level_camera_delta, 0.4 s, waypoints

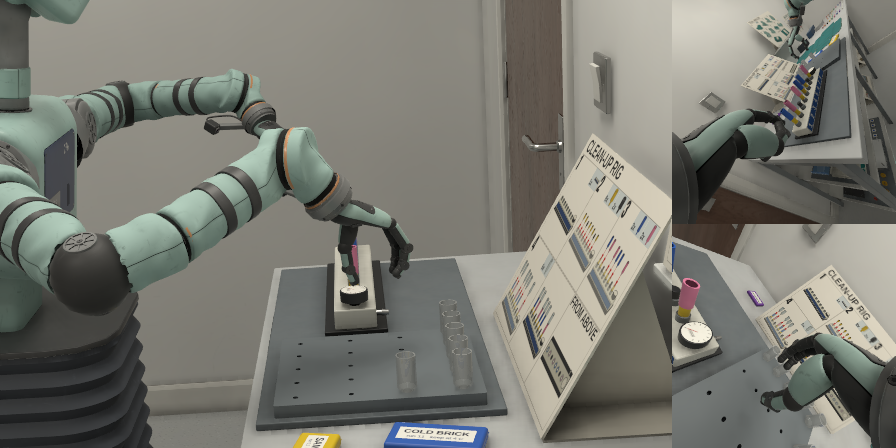R 20 443 1404, 5 100 5, 95 -6 30, 44, tips 13 11 104, 20 68 105, 5 67 105. L -120 431 1946, 17 97 -20, -62 26 74, 0, tips 28 -65 80, 24 -92 102, 5 -34 53. Base. Camera 576, -2 26 97, 100 7 0

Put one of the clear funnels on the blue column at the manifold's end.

R528534353497500498501t500500500i500500501m500500500 L500500500500500500500t500499500i500500500m500499500 B500500500
